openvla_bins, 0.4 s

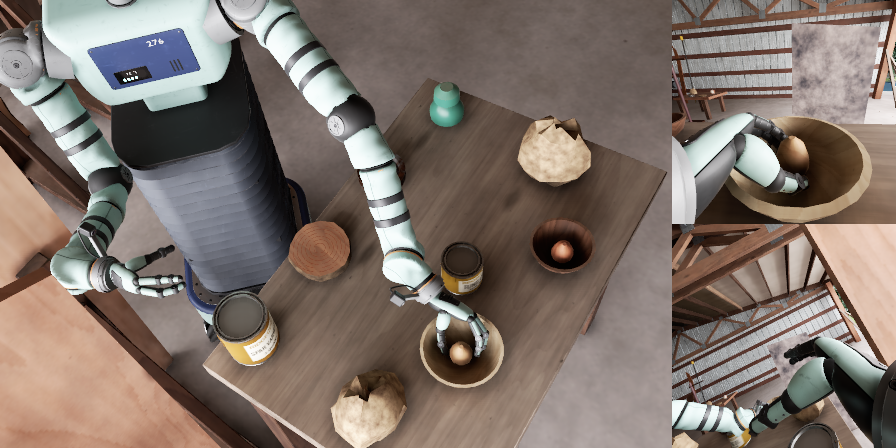R -286 72 1242, 93 -31 18, 33 53 -78, 81, tips 13 -10 103, 18 89 104, 3 90 105. L 239 239 1344, 12 98 18, -94 5 35, 49, tips 12 -8 105, 18 -69 106, 3 -69 105. Camera 1318, -14 -53 -84

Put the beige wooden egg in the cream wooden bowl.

128 128 128 128 128 128 255 128 128 128 128 128 128 128 128 128 127 125 125 128 128 128 150 128 128 128 128 128 128 128 127 128
